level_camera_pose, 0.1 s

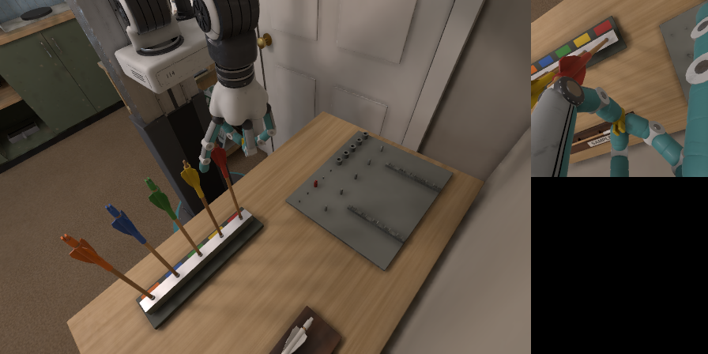R -84 374 404, -8 100 1, 81 7 -59, 8, tips 0 -11 132, 99 -32 140, 7 10 132, -7 10 132, -89 -29 145. Base. Camera 718, -9 76 64, 99 11 0
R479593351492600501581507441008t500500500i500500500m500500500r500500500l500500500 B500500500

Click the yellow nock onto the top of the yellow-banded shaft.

R467585346495600500577504436000t500505496i501500500m496497497r504496497
